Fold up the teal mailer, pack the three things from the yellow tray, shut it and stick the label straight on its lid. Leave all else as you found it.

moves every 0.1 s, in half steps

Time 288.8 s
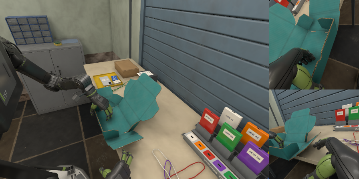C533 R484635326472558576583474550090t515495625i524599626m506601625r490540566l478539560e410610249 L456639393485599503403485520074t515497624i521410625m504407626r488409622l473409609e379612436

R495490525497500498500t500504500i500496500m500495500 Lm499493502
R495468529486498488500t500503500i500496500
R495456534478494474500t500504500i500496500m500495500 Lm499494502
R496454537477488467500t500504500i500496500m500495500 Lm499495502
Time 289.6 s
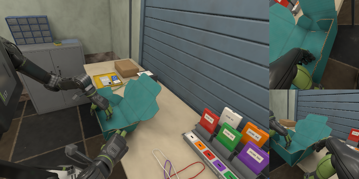C533 R481622340484577561561459568069t515505625i523588626m506590625r490540566l478539560e419606247 L456639393485599503403485520074t515497624i521410625m504407625r488409622l473409609e379612436

R490480554493478471500t501529497i500486499m500486498r500500497 Lm499497502
R493484549491474470500t502532494i499483498m500483497r500500497l501501497 Lt500499500
R498488540489470471500t499494500i501499500m500497501r500500499l501500500
R500492537488466473500i501506501r500500502l500500502 Lm499498503
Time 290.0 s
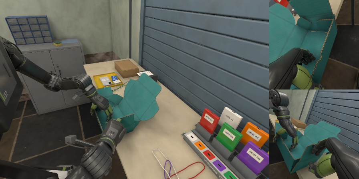C533 R480618349491584553536453581028t516531622i523573624m506575624r490540563l479540557e428606251 L457639393485599503403485520073t515497624i521410625m504407625r488409622l473409609e379612436

R502496538489464475500t499485502i502506501m500502501l500500502
R501500539489462478500i501503500m500499500r500500502 L489526508501500514500m499499503
R499504538489462478500i501502500l500499501
R497506537488466477500
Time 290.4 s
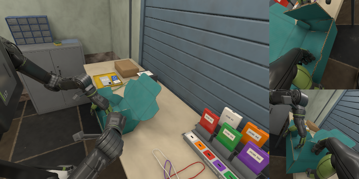C533 R480619357494590543503457590046t515516624i524577625m506578625r490540566l479539559e440605259 L457639393485599503403485520073t515497624i521410625m504407625r488409622l473409609e379612436

R497508535485470478500
R496510532483472477500i500503501 Lm500499503
R496514528480474475500 Lm500500503
R495518525479478472500i500504501
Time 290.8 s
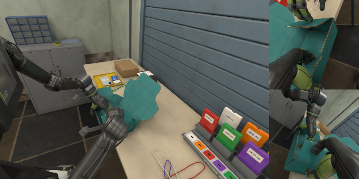C533 R480621362502595531477470593046t515516624i524577625m506578625r490540566l479539560e449603267 L457639393485599503403485520073t515497624i521410625m504408625r488409622l473409609e379612436

R495520522480482470500
R497516514487488479500 Lt500499501m499501503
R501512507493496492500i500505500
hold
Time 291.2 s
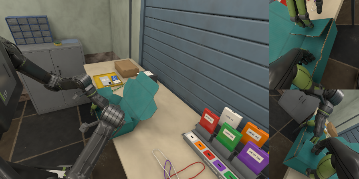C533 R479622365514596523464483592046t515516624i524577625m506578625r490540566l479539560e452602270 L457639393485599503403485520074t515498625i521410625m504407625r488409622l473409609e379612436

L490528506i500502500m500500501r500505500l500503501
Lt500490500i499506500m500503500
L488530505501494507500t500480499i499511500m500505500
Ri501505501 L486534501500484496500t501477499i499512500m500507501
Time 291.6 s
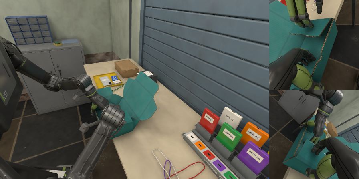C533 R479622365514596523464483592046t515516624i524577625m506578625r490540566l479539560e452602270 L457639393487599503403486518066t516491625i521413625m504408624r488414622l473413610e378612436

L483540497502470480500t500489500i500508501m500504501e443524487
R501512503 L479546493501460469500t500494499i500511500m500510500r500508500l500507499e420532471
Ri500504501 L478544490503456463500t499499499m500509500r500510500l500509499
L481538485505456462500t499514500i500498500m500501500r500498500l499497499
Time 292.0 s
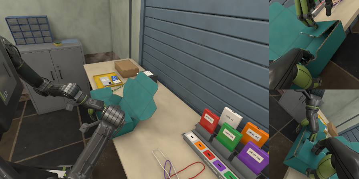C533 R479623365514596523464483592047t515516624i524578625m506578625r490540566l479539560e452602270 L456642391516599501402516491047t516479624i522417625m504415625r488421622l473420610e362619430

Ri500504501 L479510484507466474500t499519501i499491501m500494501r500488500l499487498
L477480487506482490500i499490500m500494501
L489472496502494497500i499495500
Li500500499m500499500
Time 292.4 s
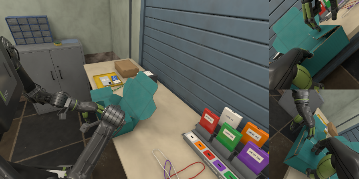C533 R479623365513596523464483592047t515516624i524580626m506578625r490540566l479539560e452602270 L453640389530595508408531476074t515497625i521408625m504409626r488409622l472408608e354623421

Ri500502500 Li500502500
R499498502500500500500i500501500 L499498502500500500500
hold
hold
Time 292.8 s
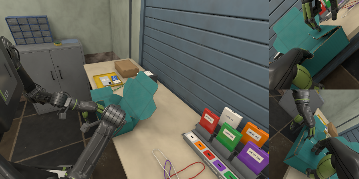C533 R480623365513596523463483591047t515516624i524580626m506578625r490540566l479539560e453602271 L453640389530595508408531476074t515498625i521409625m504409626r488409622l472407608e354623421

Ri500500501
Ri500499500
L497496501
L492478498500504500500
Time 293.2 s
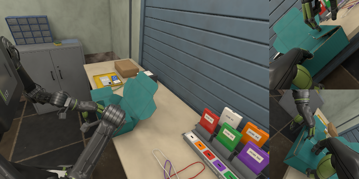C533 R479622365513596523463483591047t515516624i524579626m506578625r490540566l479539560e453602271 L453640389530595508408531476073t515498625i521409625m504409626r488409622l472407608e354623421

L486454497500506500500
Ri500499500 L481442496498508499500
L481440496499510502500t500497500i500504500m500505500r500504500l500506502
L490428497498514508500t500490500i500512500m500512500r500511500l500517502
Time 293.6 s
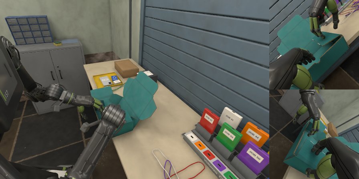C533 R479622365513596523463483591047t515516624i524579626m506578625r490540566l479539560e453602271 L449629388530595506407530481072t515497625i521411625m504410626r488410622l472409608e355622423

L501416498497520517500i500512500m500512500r500511500e582488518
L527428508497522521500t500490500i500512500m500512500r500511500l500510499e606478523
Ri500499499 L556450522499524522500t500491500i500512500m500512500r500512500l500508499e606470523
L570472539498530520500t500491500i500505500m500507500r500511500l500504500
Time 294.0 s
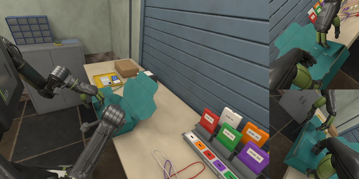C533 R479622366513596523463483591047t515516624i524578625m506578625r490540566l479539560e453602271 L455615389516599501401516497043t515485625i521427626m504426626r488425622l472427609e375618427

L572486556497540517500t500490500i500506500m500506500r500506499l500503500
Ri500498500 L560496573496554516500t500497499i500504499m500503499r500503500
L549498585495564513500t501484496i500512498m500507498r500501500
L543500591492568510500t500494499i500503500m500502500
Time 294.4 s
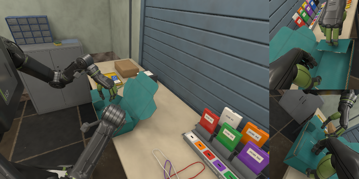C533 R480622366513596523463483591047t515516624i524578625m506578625r490540566l479539560e452602271 L468613404503600496407504535025t515474624i521435625m504433625r488432622l472430609e386606440

Ri500498501 L543502591492570510500t501484496i500506498m500504499e545442539
L542500581492564510500t500505502i500495501m500498501
Ri500499501 L539500570495560509500
L529504562496554507500
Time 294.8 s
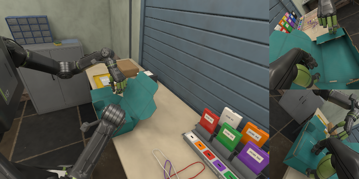C533 R479622366513596523463483591046t515516624i524577626m506578625r490540566l479539560e452602270 L477613421492599492435500576021t515470624i521434625m504434625r488432622l472430609e398593446

L519514552496546507500
L507520533497534505500
L495520513
L490516501503504499500
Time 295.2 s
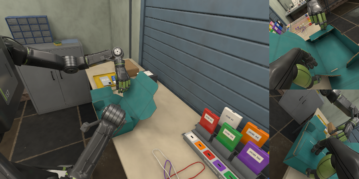C533 R479622366513596523463483591046t515516624i524578626m506578625r490540566l479539560e452602270 L480617429486599492456501590025t515473625i521433625m504433625r488432622l472430609e406585445

Ri499499499 L492508498
hold
hold
Ri500499500
hold
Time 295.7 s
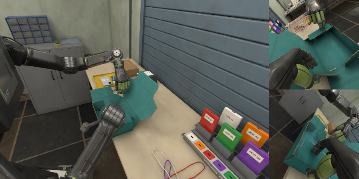C533 R479622366513596523463483591046t515516624i523578625m506578625r490540566l479539560e452602270 L479618428486599493456500590025t515473625i521433625m504433625r488432622l472430609e406586445

hold
L496496500
Ri501499500 L494496499
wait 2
L497500501
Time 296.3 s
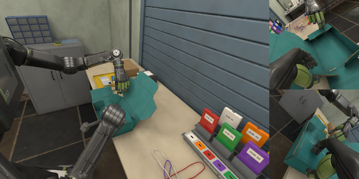C533 R480622366513596523463483591046t515516624i524578625m506578625r490540566l479539560e452602270 L478618428486599493456500590025t515473625i521433625m504433625r488432622l472430609e405586445

L491506500
L485516498
Ri500499501 L478528499
L471536498t500494500i500505500m500505500r500506500l500505500
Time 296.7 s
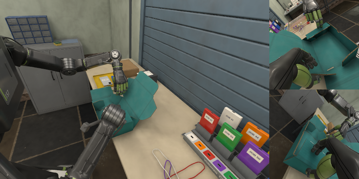C533 R480622366513596523463483591046t515516624i524578625m506578625r490540566l479539560e452602270 L476622428486599493456500590025t515473625i521433625m504433625r488432622l472430609e402589446

L473534494500502500500
L480530491t500494500i500505500m500505500r500506500l501505500
L486522488t500495500i500505500m500505500r500506500l501505500
L492514486t500495500i500505500m500505500r500501500l500505500
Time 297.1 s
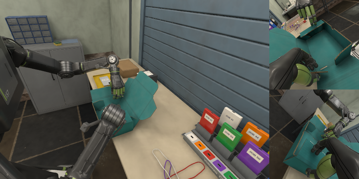C533 R479622366513596523463483591046t515516624i524578626m506578625r490540566l479539560e452602270 L472629427486599493457500590013t515467625i521439626m504439626r487439622l473436609e398594446

L497506489t500500499i500506500m500506500l500505500
Ri500499499 L499502490i500506500m500506500l500499500
L500498491i500506500m500506500
L500498491t500495499i500503499m500501499r500501499l500501500
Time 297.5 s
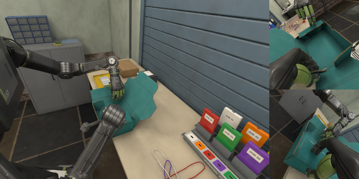C533 R480622366513596523463483591047t515516624i524578625m506578625r490540566l479539560e452602270 L471630425486599493457500590006t515467624i521446626m504447626r488439622l473437609e397594445

L500496491t502484496i500506497m500502498r500503499l500501500
L501496489t503475491i499510495m500504497r500503499
L501496489t503476490i499511494m501508496r500503499l500501500
L500496491i499514493m501510495
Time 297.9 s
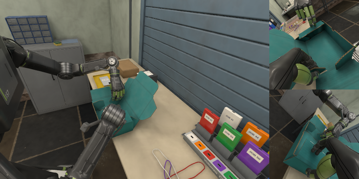C533 R479622366513596523463483591046t515516624i524578625m506578625r490540566l479539560e452602270 L472629423486599493457500590000t516460623i520448625m504446625r488442621l473439609e398595444

L501496494t502479491i500515493
L500496496l500501500
Lm500508496r500501500l500501500
Ri500499501
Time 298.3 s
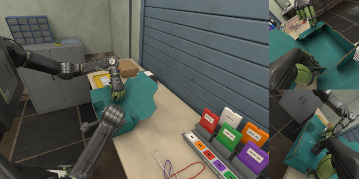C533 R479622366513596523463483591046t515516624i524577625m506578625r490540566l479539560e452602270 L472629422486599493457500590000t518462624i527450624m504449624r488443620l473440609e398595444

Lt500477489m500506497l500501500
hold
L497498498501500498500
Ri499500500 L495500497503500495500
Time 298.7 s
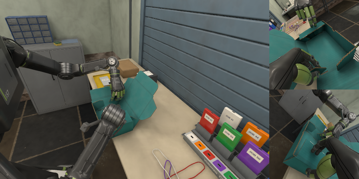C533 R479622366513596523463483591046t515516624i524577626m506578625r490540566l479539560e452602270 L472629422487599494457500590000t517462623i527450624m504449624r488443620l473441609e398595444

Ri499501500 L491500495504500489500
L488502493508500482500i493514493r500501500l500501500
Ri500501500 L483504490511502476500
L482506492515502474500
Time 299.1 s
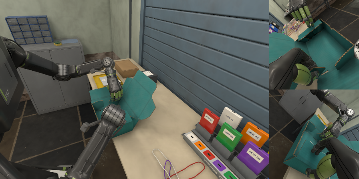C533 R479623365513596523463483591046t515516624i523577626m506578625r490540566l479539560e452602270 L471630421499600499457501590000t514461623i517449624m503448625r488444620l473442609e391599446

L482510492515500474500t504478491i503513495l500501500
Ri501501500 L483512493513500473500
L482512495513500473500i502514494r500501500l500501500
L483512493513500473500t502478490i499516492l500501500
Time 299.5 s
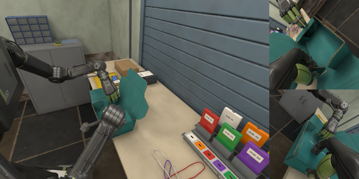C533 R480623365513596523463483592046t515516624i523577625m506578625r490540566l479539560e452602270 L468632419520598509457500590000t516461623i521448625m503448625r488445620l473443609e379604447

L485512494512500475500
L486512497511500476500
L488512498511500481500
R498500499 L491508500507500488500
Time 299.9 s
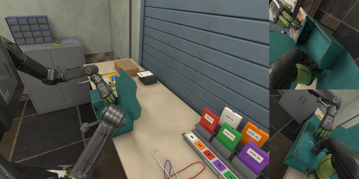C533 R480623365513596523464483592046t515516624i524577625m506578625r490540566l479539560e452602270 L466635419536591517456500590000t516461623i522449625m504448625r488445620l473443609e369608446

L496506503
hold
hold
hold
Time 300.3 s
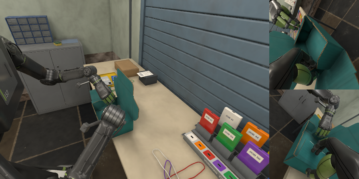C533 R480623365513596523464483592047t515516624i524578625m506578625r490540566l479539560e452602270 L465635419539590518456501590000t515461623i522449624m503448625r488445620l473443609e367608446

R497510505492494489500t500499500i501501500m500501500 Lt503468483i498520489m501510495r500502499l500502500
R494518510485488478500m501500500 Lt504466481i497522488m501510494
R494522510483490477500 Lt504464480i498523487m502512494
R494524506487494482500i500501500 Lr501502500l500502499
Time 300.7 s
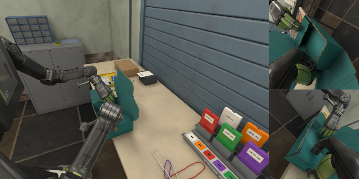C533 R479626367524596516457495590047t515515624i524578625m507578625r490540566l479539560e454602273 L465635419538591518457501590000t515460623i521449624m505448624r487446620l473445609e367608446

R497524501492496489500t500509500i499496500m500496500r500500499l500501499
R499524497t501520497i499490499m499491498r500500497l501500497 Lm497510495
R500522496t502531492i499484497m499486496l501500497
R501520494t502519495i499489498m499491498r500500497l501500497 Li498524487r500503499
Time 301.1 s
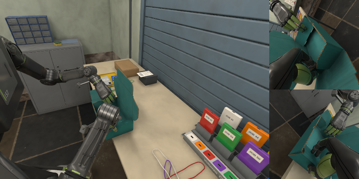C533 R480631367528595513456500590026t515530622i523572625m506568623r490540564l479539557e453602273 L465635419538591518457501590000t515460623i521449624m505448625r488447620l473446608e367608446

R499516497503500502500t502517495i499486497m500492498r500500497l501500497
R497516501507500504500t503515496i499487498m500492499r500500497 L498500499
R497516501509500505500t503516495i499489498m500492498l500501498
R499514502509500505500t503518494i499490497m500492498r500501498
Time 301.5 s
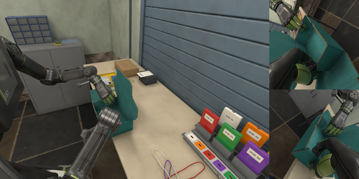C533 R480633366526595518456496590013t514535621i523563624m506562622r490540560l479539554e451603271 L465635419538591518456500590000t515460623i521449625m505448625r488448620l473447608e367608446

R499516497509500505500t504520493i499489497m500492498l500501499
R501518494508500507500t504522492m500491497l500501499
R502520492506500506500i499488497m500490497r499501499
R503522490506500506500t504523491i498487496
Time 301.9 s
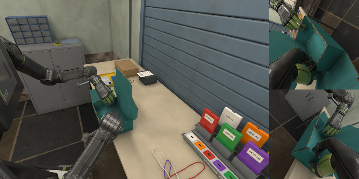C533 R480633366524594524456488589011t514537621i523564624m506562623r490541559l479541553e449604269 L465635419538591518456501590000t515460623i521449625m505449625r488448620l473447608e367608446

R504522489t504523490i498486495m499489496r500501499l500500499
R504524489500502504500t504523489i498485495m499488495r500501499
R505524487t505524489m499487495r500501499
R505522487501500503500
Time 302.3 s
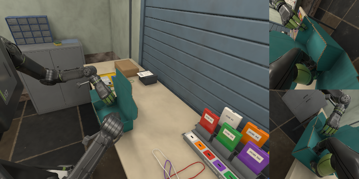C533 R480633365522594528457484589010t513539621i523565625m506564624r490542558l478541552e448604267 L465635419538591518456501590000t515460623i521449625m505448625r488448620l473447608e367608446

R505522487506500506500t505524488i498482494m499485494r500501499l500501499
R505522487513500510500t506525487m500484493
R505520487517500511500
R505518487518500512500t506525487i497480493m499482493r500500499
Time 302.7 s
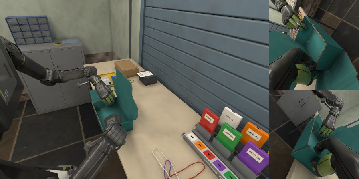C533 R481633364517591538457472586010t513541620i524566625m507566624r490543557l478542551e445605265 L465635419538591518457501590000t515460623i521449625m505448625r488448620l473447608e367608446

R502516488518500512500
R501516489519500511500
R502514492519502511500i498478491m500480490
R504512493521502512500 Lt506465480i498525486r500503499
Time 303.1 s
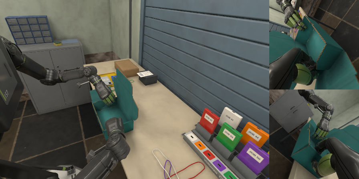C533 R481634363510585552460456580009t512543618i522567626m505567625r490543556l478542551e441608264 L465635419538591518457501590000t515460623i521449625m505448625r488447620l473447608e367608446

R504510493521500512500
R502508492519500511500t508521490m499478489
R501506494
hold
